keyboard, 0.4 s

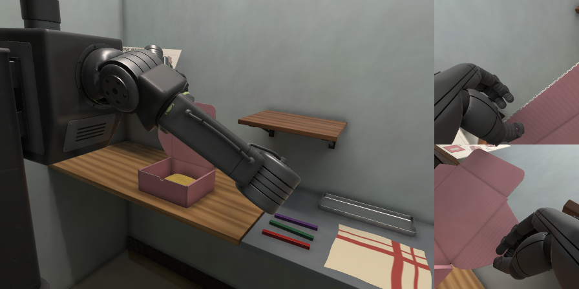R 59 330 952, -11 70 70, -11 -71 69, 3, tips 13 31 104, 17 47 105, 3 47 105, -11 47 102, -23 49 92. L -134 140 1125, 17 94 30, -47 35 -81, 28, tips 12 -19 104, 18 -59 105, 3 -60 105, -11 -59 103, -24 -61 92. Base. Camera 528, 2 29 96, 100 -7 0

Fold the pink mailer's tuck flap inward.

R> d6 r1 w1 i1 x1 L> d5 f3 w9 k3 j2 x1
